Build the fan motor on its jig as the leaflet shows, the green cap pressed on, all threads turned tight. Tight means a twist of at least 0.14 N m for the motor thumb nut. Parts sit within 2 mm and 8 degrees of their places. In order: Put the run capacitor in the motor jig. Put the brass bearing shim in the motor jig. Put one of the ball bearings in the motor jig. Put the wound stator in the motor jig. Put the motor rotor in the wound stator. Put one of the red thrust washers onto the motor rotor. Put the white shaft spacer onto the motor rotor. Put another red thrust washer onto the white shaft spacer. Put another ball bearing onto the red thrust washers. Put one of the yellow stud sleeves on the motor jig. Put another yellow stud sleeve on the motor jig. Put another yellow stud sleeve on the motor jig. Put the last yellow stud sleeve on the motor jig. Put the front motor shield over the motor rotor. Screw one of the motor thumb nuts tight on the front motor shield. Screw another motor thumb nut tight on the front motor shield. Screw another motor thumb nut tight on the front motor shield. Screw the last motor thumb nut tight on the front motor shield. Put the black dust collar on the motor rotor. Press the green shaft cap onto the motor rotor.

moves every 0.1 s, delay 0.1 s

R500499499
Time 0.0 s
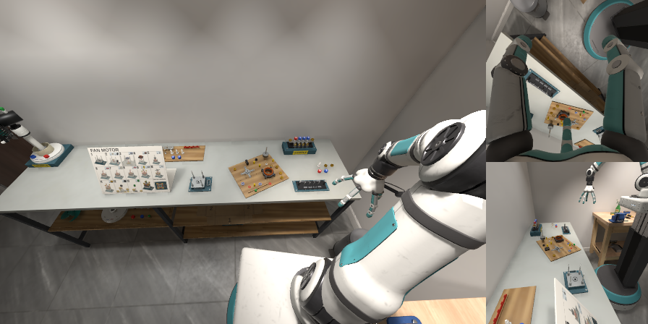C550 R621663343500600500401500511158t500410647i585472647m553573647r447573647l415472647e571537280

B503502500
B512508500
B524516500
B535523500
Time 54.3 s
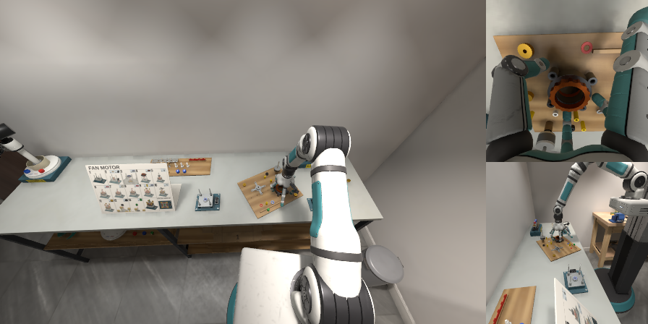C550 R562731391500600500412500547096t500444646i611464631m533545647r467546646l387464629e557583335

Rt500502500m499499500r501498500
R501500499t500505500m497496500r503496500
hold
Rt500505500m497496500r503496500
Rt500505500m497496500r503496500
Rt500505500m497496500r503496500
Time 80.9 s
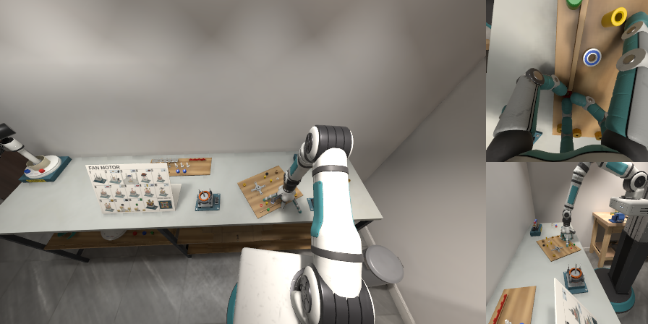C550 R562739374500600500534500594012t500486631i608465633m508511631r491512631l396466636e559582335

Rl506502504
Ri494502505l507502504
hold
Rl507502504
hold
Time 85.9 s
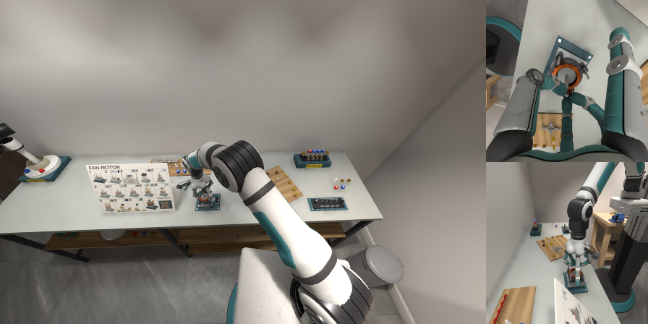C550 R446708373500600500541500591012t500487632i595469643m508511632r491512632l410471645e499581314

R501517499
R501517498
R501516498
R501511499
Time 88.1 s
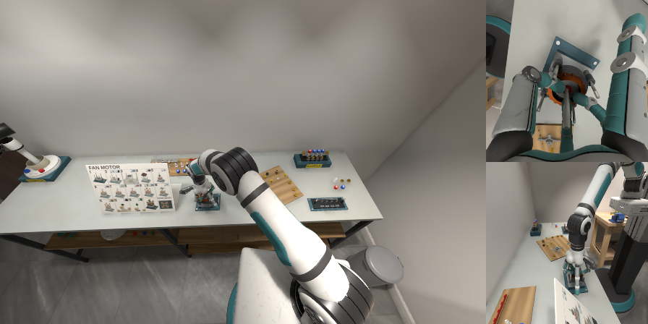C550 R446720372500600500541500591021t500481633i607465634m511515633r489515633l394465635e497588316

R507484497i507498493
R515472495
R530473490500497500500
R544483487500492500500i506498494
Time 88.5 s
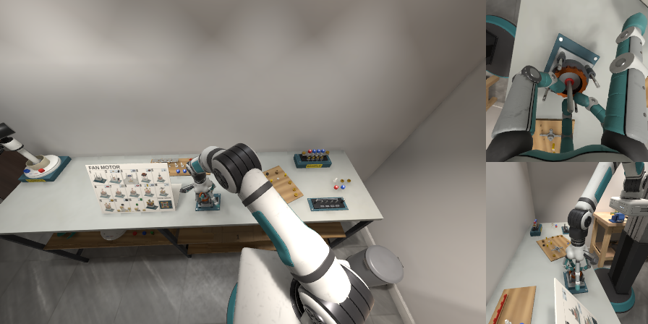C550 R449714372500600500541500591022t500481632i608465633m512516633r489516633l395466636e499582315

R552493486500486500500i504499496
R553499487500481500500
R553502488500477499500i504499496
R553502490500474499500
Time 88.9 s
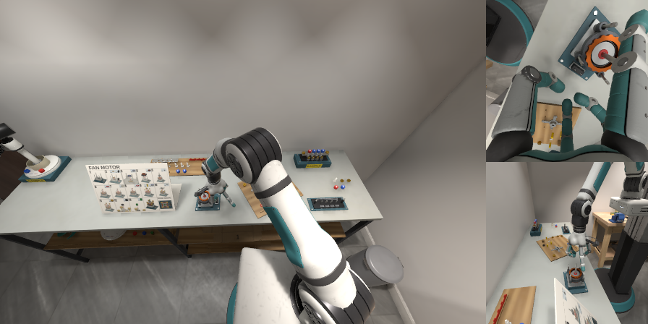C550 R469710367499600500523500597022t500481632i610465632m512516633r489516633l395466636e509569313

R554502493500471500500i504498496
R554503496500469500500
R554503500500468499500
R553503505500467499500
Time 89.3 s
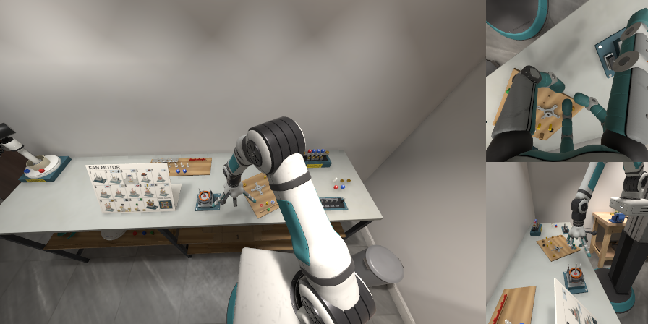C550 R495712364499600500474500597022t500481632i611464630m512516633r489516633l395466636e522563316

R552503510500465499500
R551503515500465500500
R549503520500465500500
R547503525501465499500
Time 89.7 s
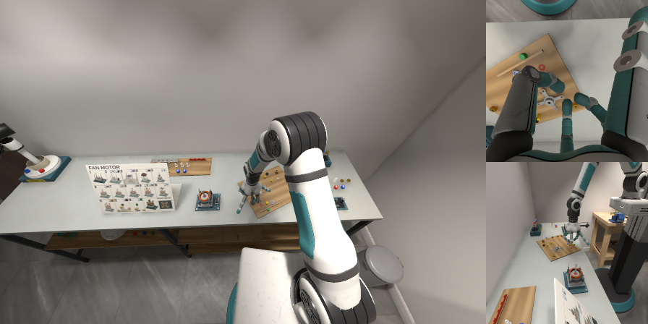C550 R515713369499600500435500576022t500481632i612463630m512516633r489516633l395466636e531563319

R544503529501466499500
R542502533500467500500
R539502536500469500500
R537503538501471499500
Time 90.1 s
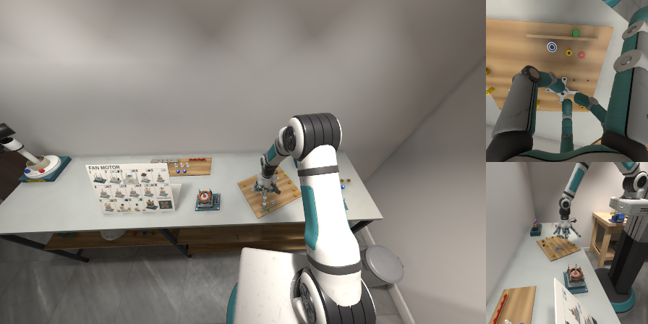C550 R534715382499600499406499534022t500481632i612463630m512516633r489516633l395466636e542567325

R535504539501474499500
R534505540501476500500
R532509540501480500500
R529516538500485500500
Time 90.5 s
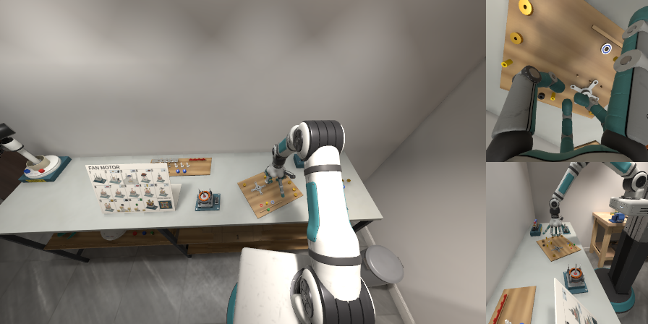C550 R549717399499600499400499494022t500481632i612463630m512516633r489516633l395466636e550577332

R522525530500492499500
R515530519
R508525509501500500500
R503516502
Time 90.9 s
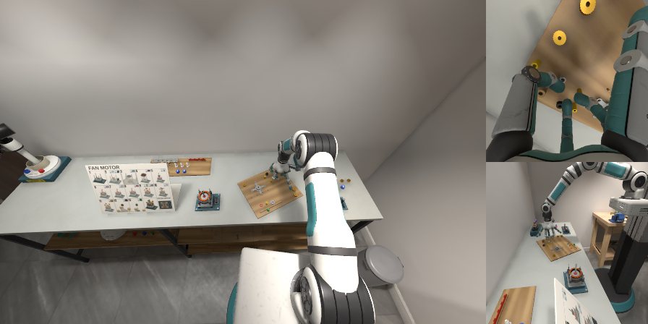C550 R559729413500600498402500480022t500481632i612463630m512516633r489516633l395466636e556597339

R500507499
hold
hold
hold
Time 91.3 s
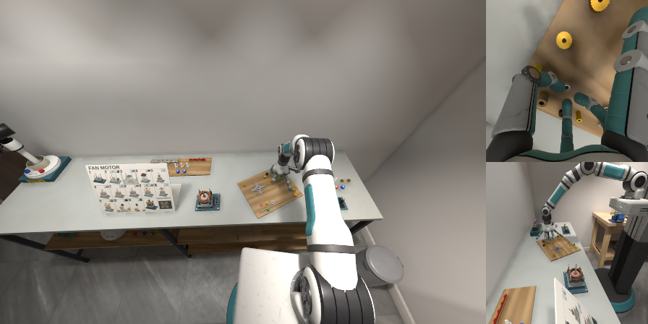C550 R559732413500600499402500480022t500481632i612463630m512516633r489516633l395466636e556598340

hold
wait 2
R499508500501500500500
R498515501
R499515500
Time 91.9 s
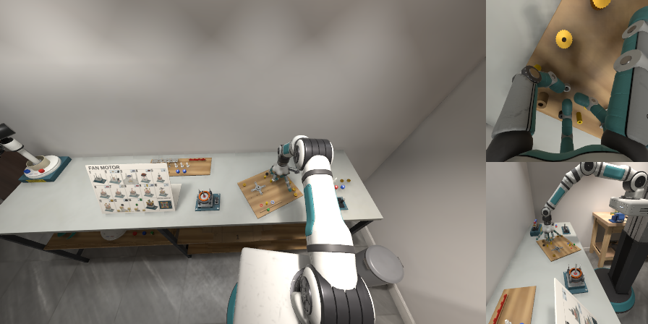C550 R558735414500600500402500480022t500481632i612463630m512516633r489516633l395466636e555599341

R501509499
R501503499
Rl494498495
hold
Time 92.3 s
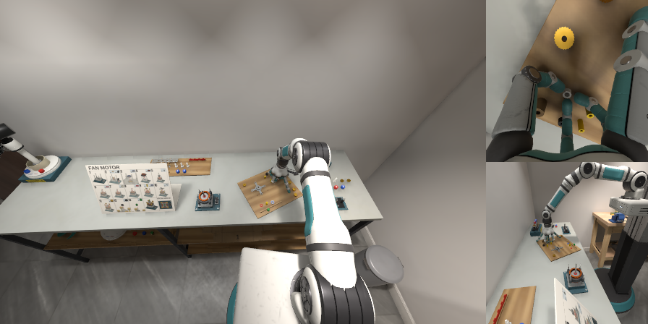C550 R558738414500600500402500480022t500481632i612463630m512516633r489516633l394466636e555603341

Rl494498494
Rt500502500i501500499m499499500r501498500l495498495
R501500499t500505500m497496500r503496500l497499497
hold
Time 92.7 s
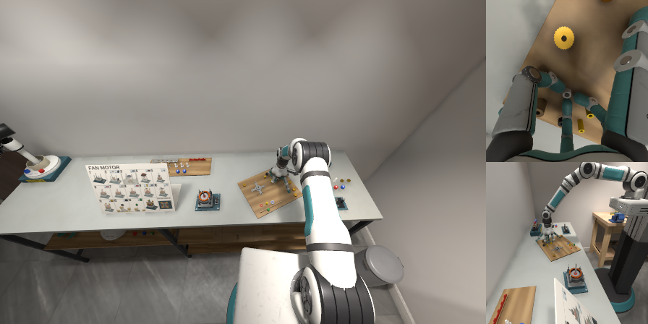C550 R558738414500600500402500480021t500482632i612464630m511515633r489515633l390464632e555603341

Rt500505500m497496500r503496500
Rt500505500m497496500r503496500
Rt500505500m497496500r503496500
Rt500501499m499499499r501499499
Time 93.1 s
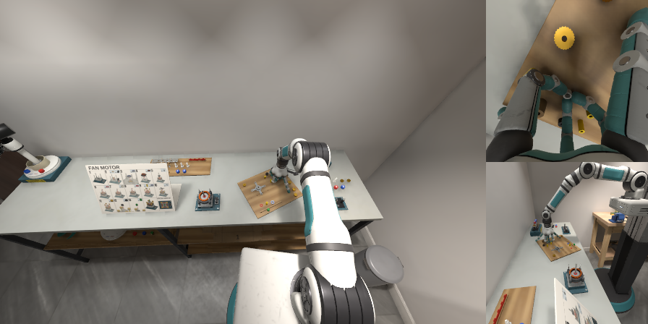C550 R558739414500600500402500480011t500487633i611464631m508511633r492511633l389464631e555604341

Rt500502497i500500499m498498497r501498497l500500499
Rt500504495i497501503m497496495r503496495l503501503
R501498499i494502505l506502505
R500495499t500505497i494502505l506502505
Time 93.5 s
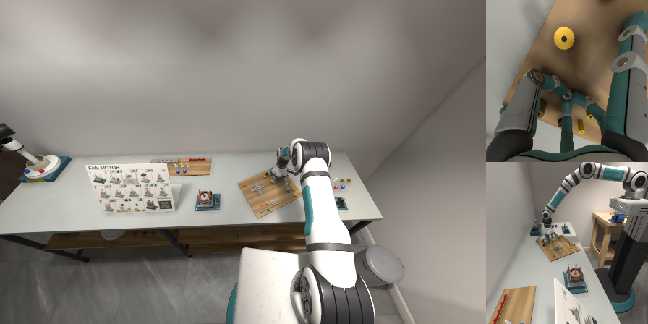C550 R558739414500600500402500480010t500488632i608465633m508511632r492510632l392465633e555604341

R500490498i493502505l506502505
R497484497i494502505l506502504
R483478493500502500500i495502504
R468475487500504500500i495502503
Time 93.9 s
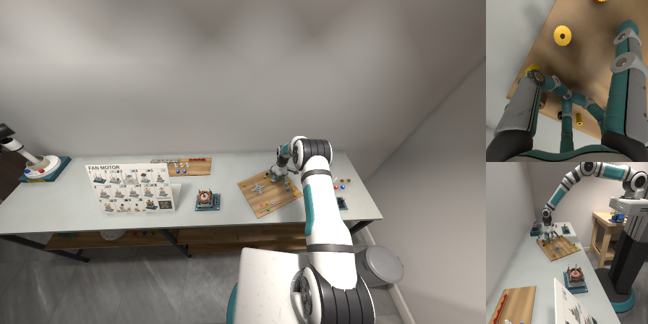C550 R557734413500600500402500481010t500488632i601467639m508511632r492510632l399467639e555600340

R458477483500505500500i498501501l505502503
R454482482500506500500l506502504
R452484482500507500500i497501502r503497498l506502504
R452484481499508500500
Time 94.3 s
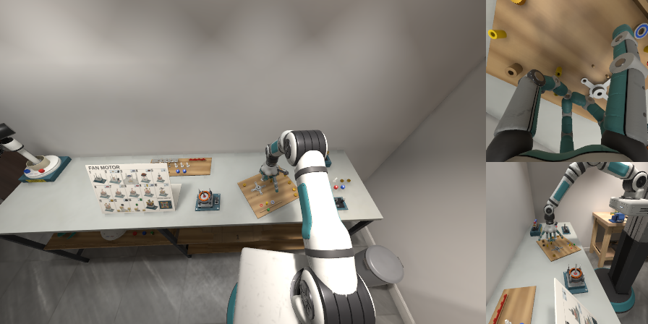C550 R538725406500600501401500489010t500488632i598468641m508511632r492510632l404469642e546588337

R452483481499508501500
R453483481500508501500
R453483482500509500500
R452484482500510500500
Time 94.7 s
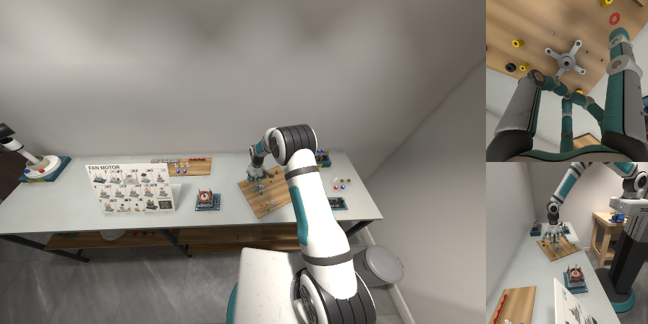C550 R517718398500600500400500501010t500488632i595469643m508511632r492510632l407470644e534580332

R452484481500510501500
R452484481500509501500
R453484481499509501500
R453483481499509500500
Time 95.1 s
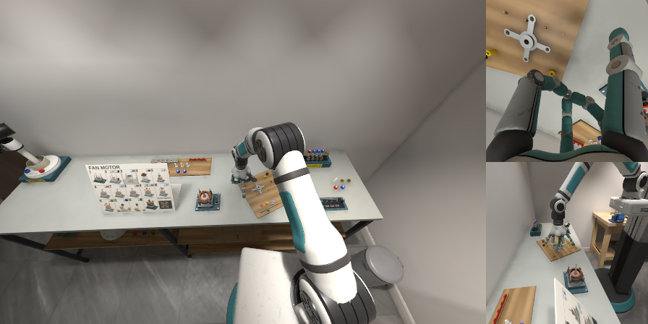C550 R496712391500600500401500516010t500488632i595469643m508511632r493510632l407470644e524575326

R452483482500509500500
R452484482500509501500
R453484481500508501500
R453484481500508500500
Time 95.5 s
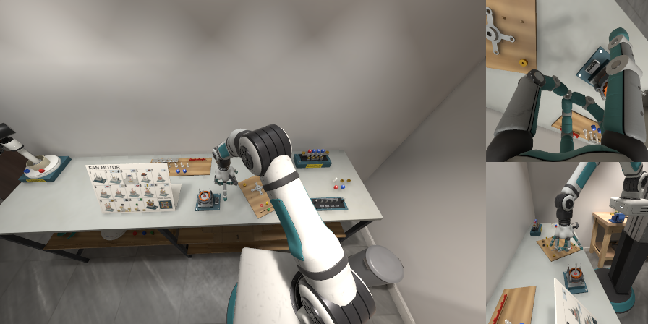C550 R475705383500600500405500530010t500488632i595469643m508511632r493510632l407470644e515572319

R452483481500507500500
R453484482500506501500
R457490483500505501500
R464497485500504501500
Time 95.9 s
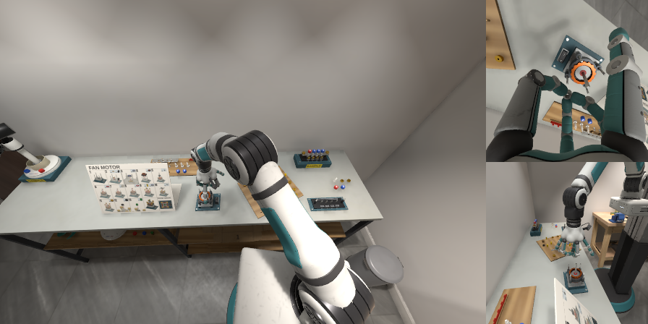C550 R454698375500600501408500539010t500488632i595469643m508511632r493510632l407470644e506572313

R479505491
R494509497
R501507499
hold
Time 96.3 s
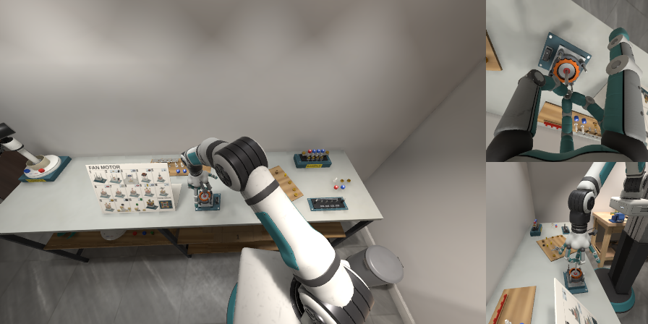C550 R446701372500600500409500542010t500488632i595469643m508511632r493510632l407470644e501575312

R501499499500500500500
hold
hold
hold
hold
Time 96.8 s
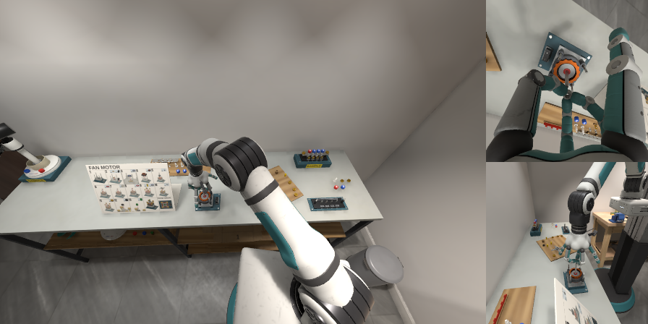C550 R446701372500600500409500542010t500488632i595469643m508511632r493510632l407470644e501576312

hold
R501503499
R502508499
R502508499t500505496i501500499m498497498r504497497l499500499
R501506499
R501505499
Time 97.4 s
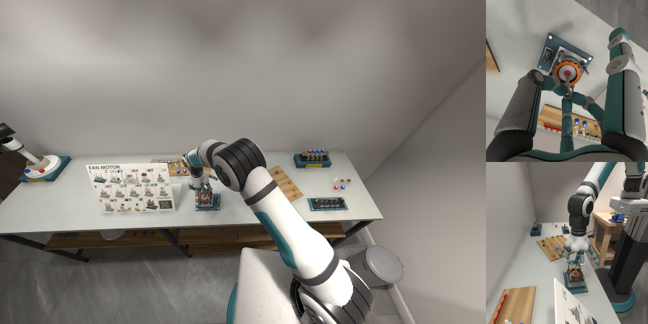C550 R446704372500600500409500542010t500488632i594469643m508511632r493510632l407470644e500578313

R501506499i498500501m497496498l502500501
R501511499
R501516499
R501518498
